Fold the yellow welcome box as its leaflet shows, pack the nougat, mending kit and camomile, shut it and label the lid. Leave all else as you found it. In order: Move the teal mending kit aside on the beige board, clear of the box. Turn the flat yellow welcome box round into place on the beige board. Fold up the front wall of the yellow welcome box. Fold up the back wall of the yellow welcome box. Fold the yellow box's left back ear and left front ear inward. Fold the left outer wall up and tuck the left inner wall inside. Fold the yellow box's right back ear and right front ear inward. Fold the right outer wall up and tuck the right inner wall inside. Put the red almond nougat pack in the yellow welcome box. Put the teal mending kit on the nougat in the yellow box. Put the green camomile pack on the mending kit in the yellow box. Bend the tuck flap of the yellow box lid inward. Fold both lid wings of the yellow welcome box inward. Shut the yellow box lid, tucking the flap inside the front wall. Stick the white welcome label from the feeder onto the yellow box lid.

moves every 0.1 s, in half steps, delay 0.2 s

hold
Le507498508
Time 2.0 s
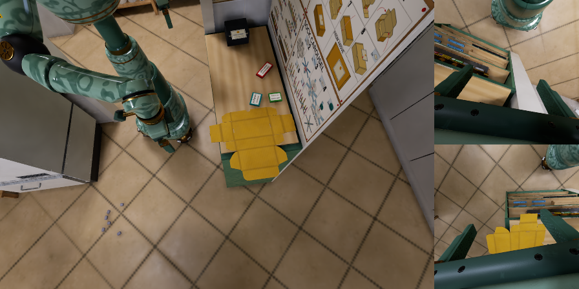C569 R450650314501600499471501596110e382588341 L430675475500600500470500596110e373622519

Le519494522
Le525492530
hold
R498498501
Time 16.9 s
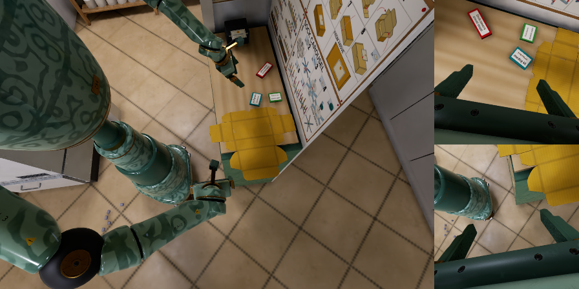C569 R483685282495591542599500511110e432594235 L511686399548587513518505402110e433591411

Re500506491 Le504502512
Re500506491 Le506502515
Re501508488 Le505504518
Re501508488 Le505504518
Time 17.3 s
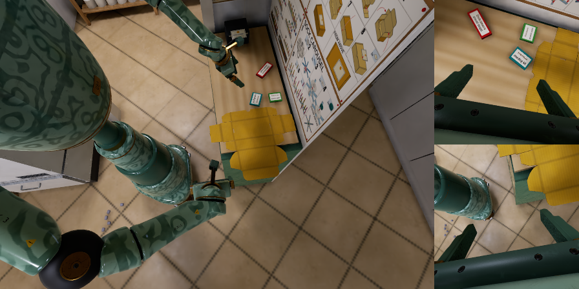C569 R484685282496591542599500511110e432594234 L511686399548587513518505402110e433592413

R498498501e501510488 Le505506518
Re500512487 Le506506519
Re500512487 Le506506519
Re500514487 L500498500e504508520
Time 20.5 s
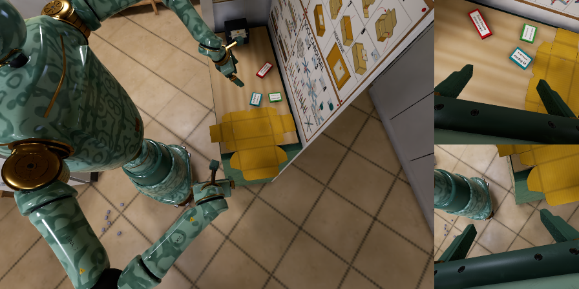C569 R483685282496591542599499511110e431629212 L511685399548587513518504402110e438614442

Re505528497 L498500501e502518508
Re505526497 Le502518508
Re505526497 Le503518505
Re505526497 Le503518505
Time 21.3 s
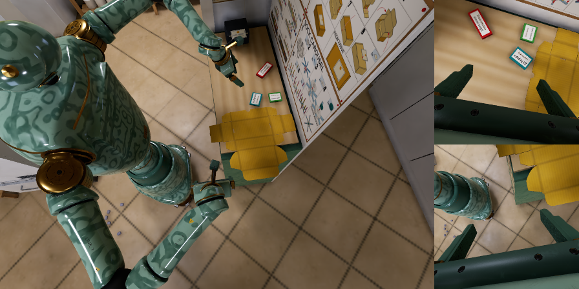C569 R483685282496591542599499511110e433639210 L511685399548587512518504402110e439620445

Re508528498 Le503518505
Re509524500 Le504516503
R500500500e507520501 L498502501501500502500e504514503
Re507518501 Le504512503
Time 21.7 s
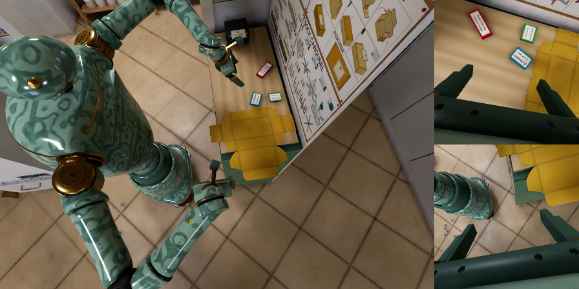C569 R483685282496591542599499511110e434645210 L511685399548587512518504402110e439624446

Re507516501 Le504512503
Re507516501 Le504512503
hold
Re505512502 Le501510502
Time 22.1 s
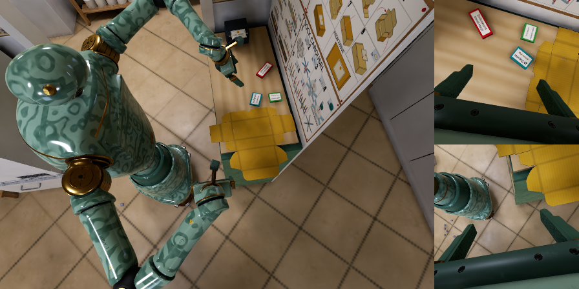C569 R483685282496591542599499511110e435649210 L511686399547587513518505402110e440627447

hold
R498504501e505512502 Le503510501
Re502508499
L498504501
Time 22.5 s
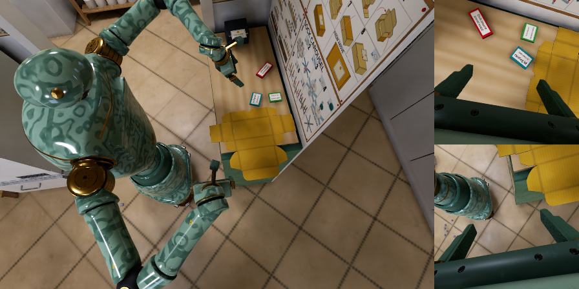C569 R483685282496591542599500511110e436652210 L511686399547587513518505402110e440629447

L500500500
hold
hold
R500500500
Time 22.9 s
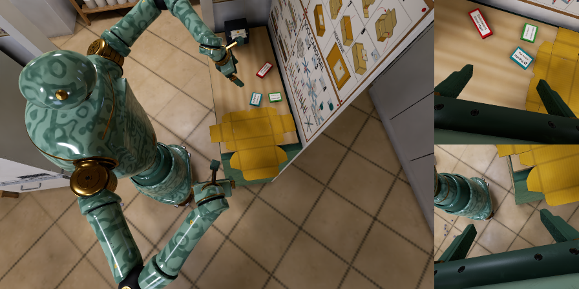C569 R483685282496591542599499511110e436653209 L511686399547587513518505402110e440630448

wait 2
L497498499
R500498500e503506501 Le500502500
Re507512501 L498498501e501506502
Re509518500 Le502512504
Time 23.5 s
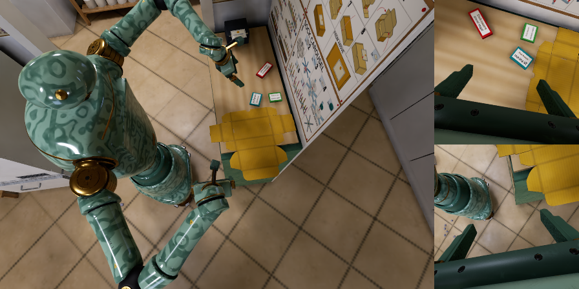C569 R483685282496591542599499511110e436653210 L511686399547587513518505402110e440630447

R499498498e509522500 L500498500e502516504
Re512526501 L500494500e505516504
Re514528501 Le505518504
R498498501e515530503 Le505520504
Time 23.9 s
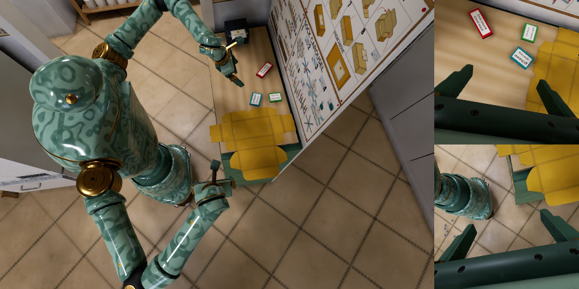C569 R484685282496591542599500511110e438658209 L511686399547587513518504402110e440633448

Re515528503 L500500500e504520503
R498500501e515526503 Le504520503
Re515524503 Le505518502
Re513518502 L500500500e505512502
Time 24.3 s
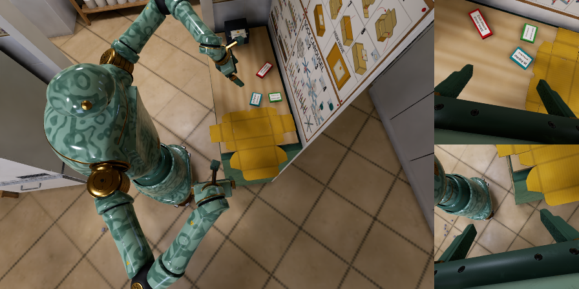C569 R483685282496591542599499511110e441664210 L511686399547587513518504402110e441637449

R498502501 Le503510501
hold
hold
hold
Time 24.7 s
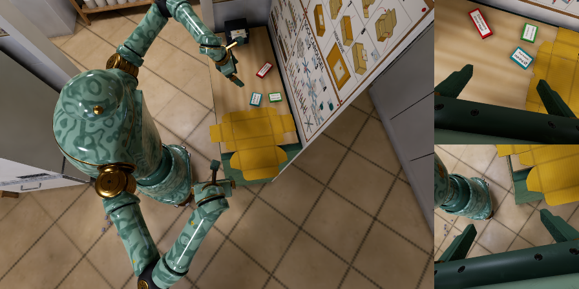C569 R484685282496591542599499511110e443667210 L511686399547587513518504402110e442639449

hold
R500500500
L502502499502498499480
L517518493501476497500
L540538485500446496472
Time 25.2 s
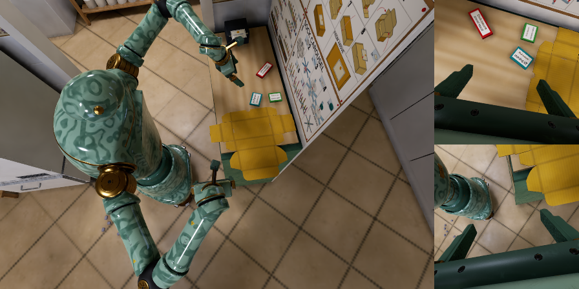C569 R484685282496591542599499511110e443667210 L511686399547587513518504402110e442639449

L555552479500430496500
L557554478500428496500
L555554479499426494500
L555554479499426494500
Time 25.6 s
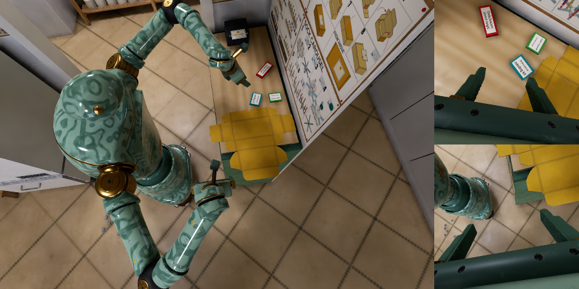C569 R484685282496591542599500511110e443667210 L520694396541586530554504416070e455641433

L555552479500428496500
L551550481502430495500
L535536485502450495500
L516516491500478496500
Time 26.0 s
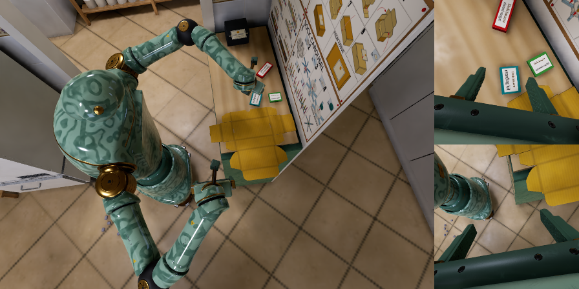C569 R484685282496591542599499511110e443667210 L532705392522585548590502455070e466651408

L503502501499496498500
hold
hold
L497512499
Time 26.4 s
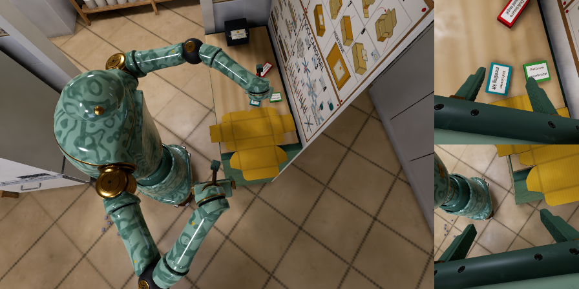C569 R484685282496591542599499511110e443667210 L535709390515585551596500471070e467654402

L491534505500498500500
L489550508
L489554508500498500500
L491544505
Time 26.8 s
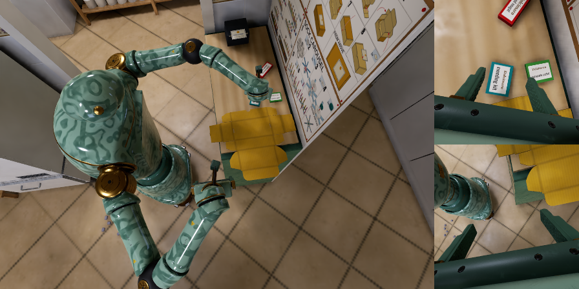C569 R484685282496591542599499511110e443667210 L535712391515585551596500471070e467656403

L495534503
L498524501
L498524501
L499516498
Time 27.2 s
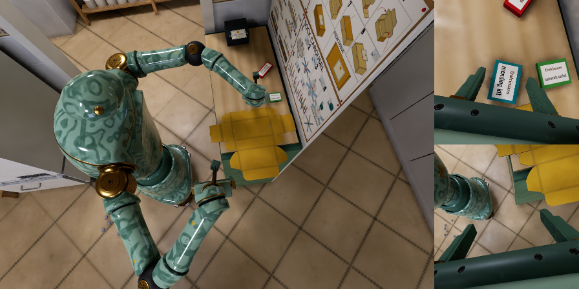C569 R484685282496591542599499511110e443667210 L533722392515585551596500472070e468661406

L498514501500500500474
hold
hold
L501514502
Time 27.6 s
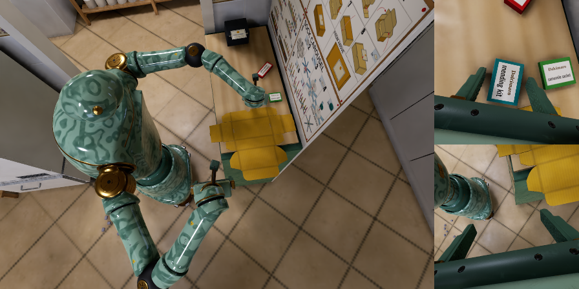C569 R483685282496591542599499511110e443667210 L533724392515584552596500472049e468662405

hold
L501514502498500501494
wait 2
L492482515
L481456533
L466448559
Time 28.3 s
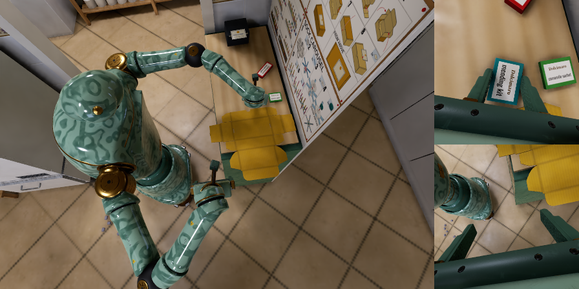C569 R484686282496591542599500511110e443667210 L532723393515584551596500472048e468661407

L449466578
L444482590500500500500
L443488597
L441490598501500502500
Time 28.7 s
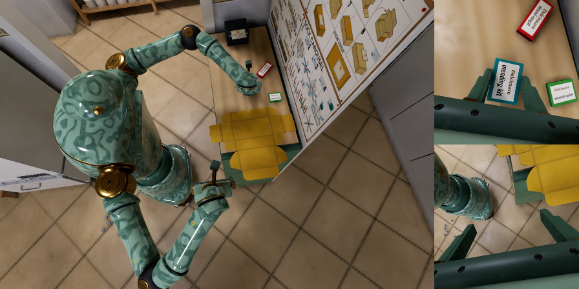C569 R483685282496591542599499511110e443667210 L523716407516585551596499471048e462653426

L440492594
L448508580
L460526565
L477532537
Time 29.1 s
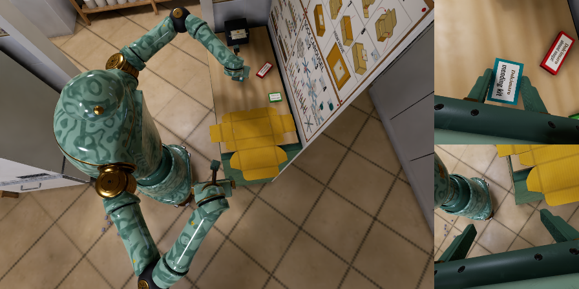C569 R483685282496591542599499511110e443667210 L513715425516585551596499471048e453651441

L492528514500500500500
L498524501
L498522501
L498512501
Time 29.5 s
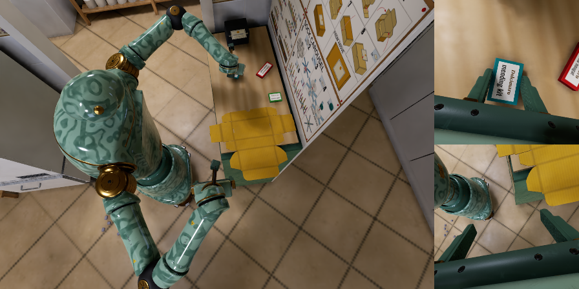C569 R484685282496591542599499511110e443667210 L509722431515585551596500471048e448654449

L498504501500500500514
hold
hold
hold
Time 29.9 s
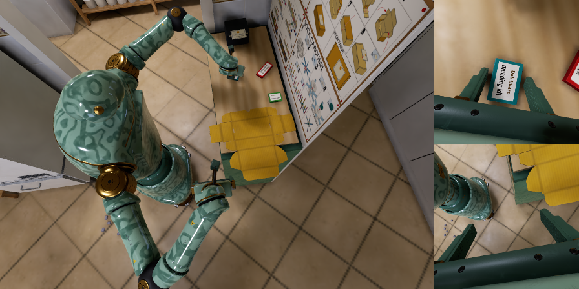C569 R484685282496591542599499511110e443667210 L509723431515585551596500471062e448655449

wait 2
R497516549498534501500 L496456497500502500500
R498532597495570503500 L491418496500508500500
R494540619495584503500 L480420493499536503500
R495540621496586502500 L468446488500564504500
R495540621497586499500 L459464483501578506500
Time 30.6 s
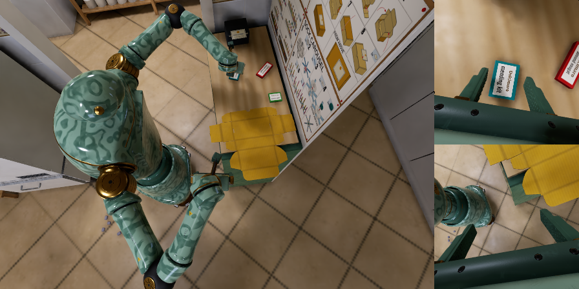C569 R484689292504591540599501487110e448668213 L508715431517585551595500469062e446650450

R495538621497586499500 L456470483501582506500
R497538620497586499500 L456472481501582506500
R495538621497586499500 L456472481500582504500
R495538621497586499500e561462676 L456474481500582504500
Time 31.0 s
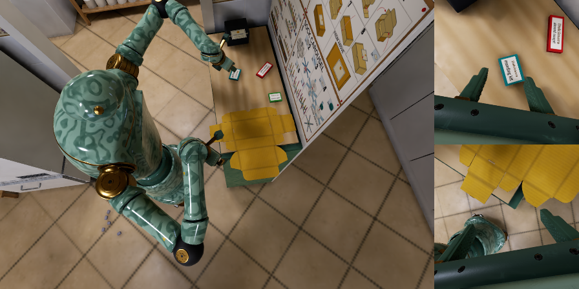C569 R483697317525592529573501432110e468671233 L501706427537586537566503425062e432647460

R495536612496582497500e537446669 L456474481501582506500
R497520570496552497500e513460609 L456472481501582506500
R498506526e501482540 L457472480500582504500
R498500501502502499500e500500504 L456472478499582507500
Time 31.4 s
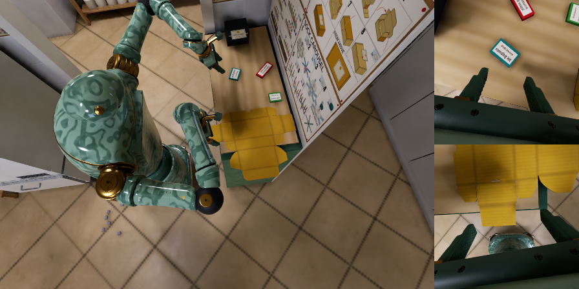C569 R482706342536593507520500402110e481664269 L491700423548587511512506401062e415651470

Re501502497 L456472478499582507500
L458472482499582507500
L456472483501582506500
L456472481501582506500
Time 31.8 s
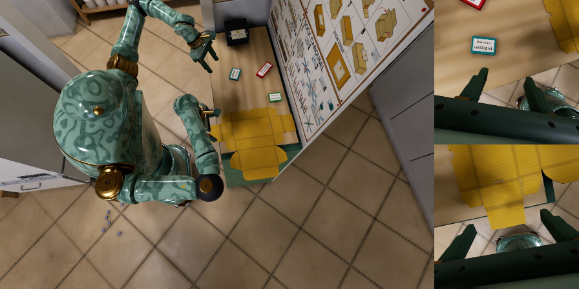C569 R482707345537593504511500401110e482662274 L481694419541589480447505415062e402656474

L456472478499582507497
L457474480499582507500e517480493
L460474481499578507500e524470489
L473482487500548504500e517482493
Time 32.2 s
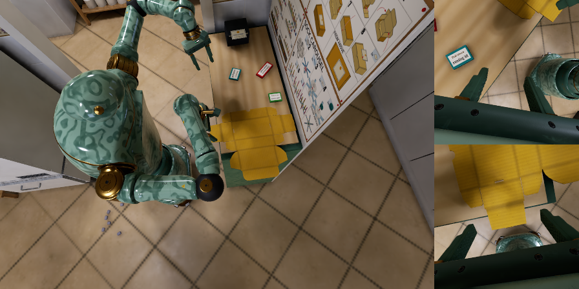C569 R482706345537593504512500401110e482662274 L472688415519590462408503460059e403654474

L491494496499518503500
L498500501
hold
hold
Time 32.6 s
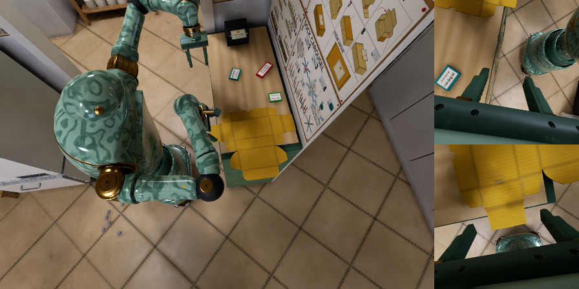C569 R482706345537593504512500401110e482662274 L468685412505591458401501489059e405652473

hold
hold
R499524503e500504500
R497550504e501512502
R496562505e501514506
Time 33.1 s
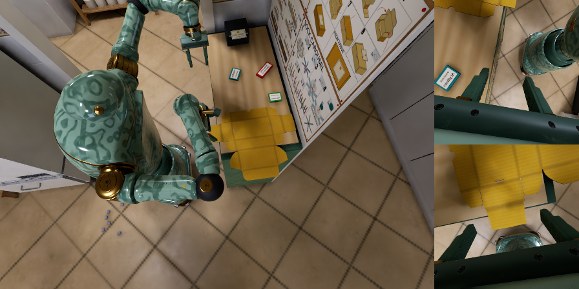C569 R482707345537593504512500401110e482662274 L468685413505591458401500489059e405652473

R496562505e501518506
R496550502e500520504
R497536499e501512502
R497530499e501502502
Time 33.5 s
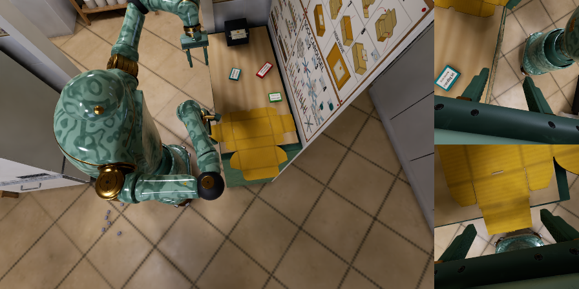C569 R482720346537593504512500401110e482664275 L468685413505591458401500489059e405652473

R498528501e500504504
R500516500
R499506498
hold
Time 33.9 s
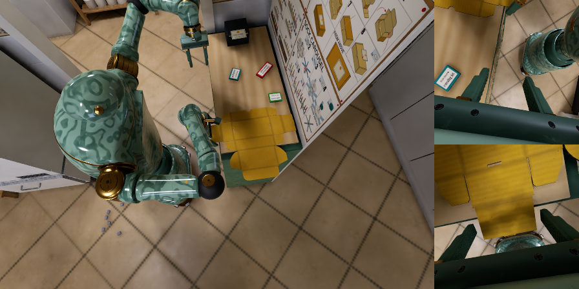C569 R481726347537593504512500401110e482667276 L468685413505591458401500489059e405652473

R497498499500500500460
R498498501500500500460
R500498500500500500460
R500500500500500500490
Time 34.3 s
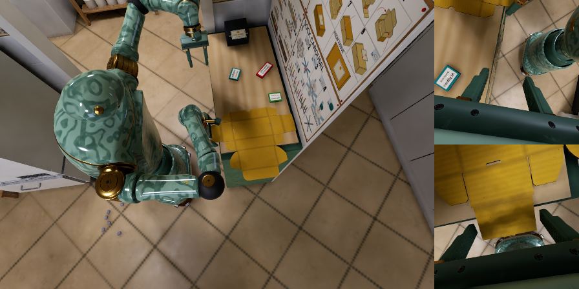C569 R481727346537593504512500401092e482667276 L468685413505591458401500489059e405652473

R499500498500500500490
R499500498500500500490
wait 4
R500482500
R496468502
R476472511
